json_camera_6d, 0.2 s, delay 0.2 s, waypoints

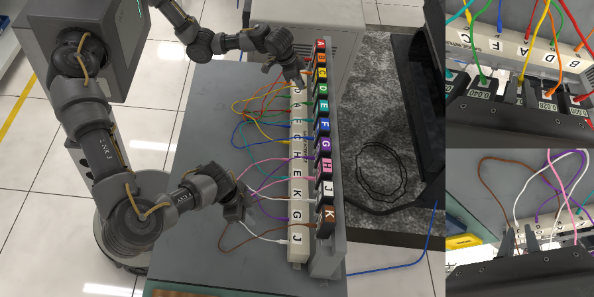R 83 201 1145, 50 56 67, 11 -80 59, 22. L 284 -231 1411, 48 57 67, 13 -80 59, 11. Base. Camera 1178, 1 -59 -81
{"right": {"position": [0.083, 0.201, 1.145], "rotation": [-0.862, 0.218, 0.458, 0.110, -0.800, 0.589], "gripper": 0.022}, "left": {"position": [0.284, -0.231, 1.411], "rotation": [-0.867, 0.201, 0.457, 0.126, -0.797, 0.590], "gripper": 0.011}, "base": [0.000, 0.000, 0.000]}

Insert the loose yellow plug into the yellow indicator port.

{"right": {"position": [0.083, 0.202, 1.144], "rotation": [-0.861, 0.216, 0.461, 0.115, -0.799, 0.590], "gripper": 0.022}, "left": {"position": [0.308, -0.227, 1.409], "rotation": [-0.866, 0.213, 0.453, 0.113, -0.798, 0.592], "gripper": 0.000}, "base": [0.000, 0.000, 0.000]}
